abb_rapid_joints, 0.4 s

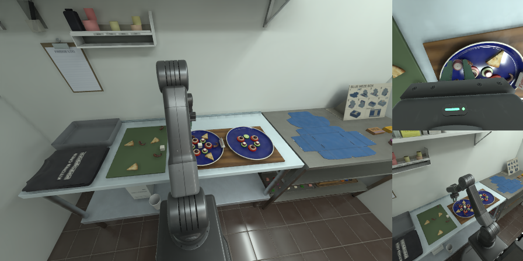R joints -2 51 72 0 57 7, 642 -40 95, 0 0 -100, -8 -100 0, 24. Torso joints 520. Base. Head -7 42. Camera -84 -10 718, 74 -9 -67, -12 -99 0
MoveAbsJ [-2.4,51.2,71.9,0.2,56.8,7.1], vmax, fine, tool0;
g_MoveTo 24.2;
Set_torso [519.7];
Set_base [0.0,0.0,0.0];
Set_head [-6.9,42.0];

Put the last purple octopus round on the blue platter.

MoveAbsJ [8.9,51.1,72.2,-0.2,56.7,-4.1], vmax, fine, tool0;
g_MoveTo 22.2;
Set_base [0.0,0.1,0.0];
Set_head [-6.8,42.0];
